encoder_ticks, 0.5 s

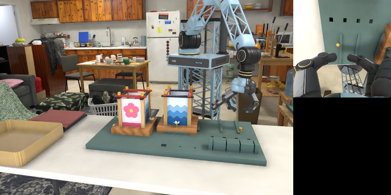R joints -52 48 4 96 -10 39 126, 476 555 126, 2 -7 -100, 45 -89 8, 28, tips 0 -27 158, 30 125 157, 0 24 160, -30 125 157. Torso joints 608. Base. Camera 1642 989 542, -71 -64 -27, -66 75 -3
1459,2595,2092,3140,1932,2492,3482,28,0,-27,158,30,125,157,0,24,160,-30,125,157,608,0,0,2048

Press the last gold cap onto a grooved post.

1445,2653,2083,3122,1929,2444,3481,28,0,-27,158,30,125,157,0,25,160,-30,124,157,608,0,0,2048
